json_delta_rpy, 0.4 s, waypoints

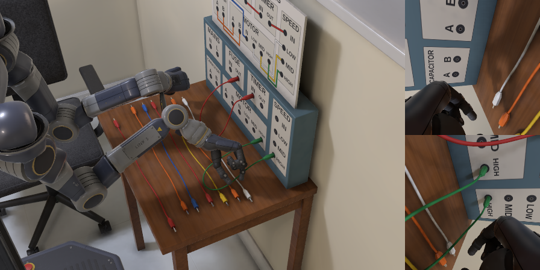R 570 -221 64, -1 -70 -72, 100 -2 0, 11, tips 15 29 124, 15 65 125, 6 44 74, -10 40 66, -22 39 60. L 559 210 66, 0 69 -72, -100 0 1, 12, tips 15 -28 124, 15 -65 125, 7 -43 74, -10 -40 66, -21 -39 60. Base. Camera 137 -1064 1120, 27 67 -69, 91 -41 -3

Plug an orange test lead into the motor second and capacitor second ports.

{"right": {"position": {"x": -3.0, "y": -3.6, "z": -54.0}, "rotation": {"roll": -5.8, "pitch": 0.2, "yaw": 0.9}, "thumb": {"thumb_x": 0.1, "thumb_y": 0.0, "thumb_z": 0.0}, "index": {"index_x": -0.1, "index_y": 0.1, "index_z": 0.0}, "middle": {"middle_x": -0.1, "middle_y": 0.0, "middle_z": 0.1}, "ring": {"ring_x": -0.1, "ring_y": 0.1, "ring_z": -0.7}, "little": {"little_x": 0.2, "little_y": -0.1, "little_z": 0.1}}, "left": {"position": {"x": 1.4, "y": 0.9, "z": -56.3}, "rotation": {"roll": 6.0, "pitch": -0.2, "yaw": -1.2}, "thumb": {"thumb_x": 0.0, "thumb_y": -0.1, "thumb_z": 0.0}, "index": {"index_x": -0.2, "index_y": 0.3, "index_z": 0.0}, "middle": {"middle_x": -0.1, "middle_y": -0.1, "middle_z": 0.2}, "ring": {"ring_x": -0.1, "ring_y": 0.2, "ring_z": -0.3}, "little": {"little_x": -0.5, "little_y": -0.7, "little_z": -0.5}}, "base": {"forward": 0.1, "left": 0.0, "turn_left": 0.0}}
